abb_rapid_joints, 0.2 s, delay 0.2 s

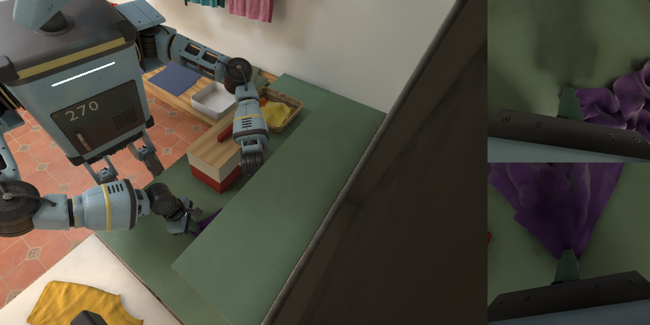R joints 91 12 -110 81 -113 49 -143, 506 16 16, 25 24 -94, 69 -72 -1, 0. L joints 91 31 -106 68 -110 64 -85, 589 289 15, 18 20 -96, 75 -66 1, 0. Torso joints 487. Base. Camera 872 -122 817, -44 45 -78, 70 71 1
T_ROB_R: MoveAbsJ [91.5,11.9,-110.1,81.1,-113.2,48.7,-143.1], vmax, fine, tool0;
T_ROB_R: g_MoveTo 0.0;
T_ROB_L: MoveAbsJ [91.4,31.3,-106.3,68.4,-110.0,64.2,-84.6], vmax, fine, tool0;
T_ROB_L: g_MoveTo 0.0;
Set_torso [486.7];
Set_base [0.0,0.0,0.0];

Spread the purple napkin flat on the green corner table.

T_ROB_R: MoveAbsJ [91.7,13.4,-110.3,82.0,-113.2,48.4,-143.6], vmax, fine, tool0;
T_ROB_L: MoveAbsJ [91.1,29.6,-106.1,66.8,-109.5,64.9,-84.2], vmax, fine, tool0;
Set_base [0.0,-0.1,0.0];
